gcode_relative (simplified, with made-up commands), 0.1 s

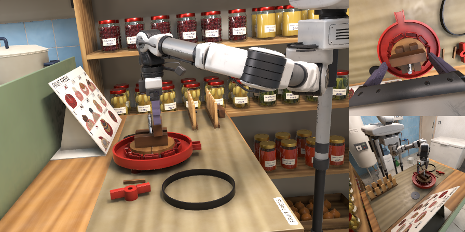R 719 35 151, 0 0 -100, -2 100 0, 110. Base. Camera 669 1052 432, 0 -96 -27, -100 2 -8

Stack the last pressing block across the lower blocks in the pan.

G91 G1 X-8.7 Y-14.5 Z11.7 A0.0 B-0.1 C2.8 S110.0
